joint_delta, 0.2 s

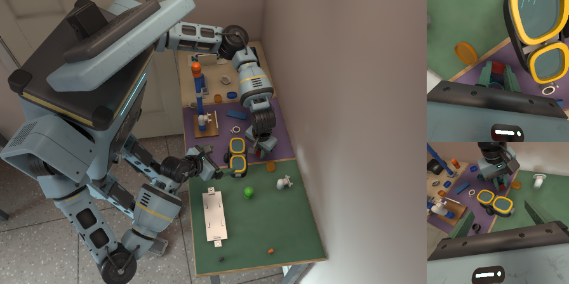R joints 53 31 -64 129 23 -58 25, 397 25 144, 47 68 -57, 83 -56 0, 110. L joints 94 30 -99 86 76 -72 -55, 510 161 24, 1 0 -100, -91 41 -1, 27. Torso joints 452. Base. Camera 577 -541 1122, -19 53 -83, 96 29 -3

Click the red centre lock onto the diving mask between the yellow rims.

L506503503508503493502490 B500500500
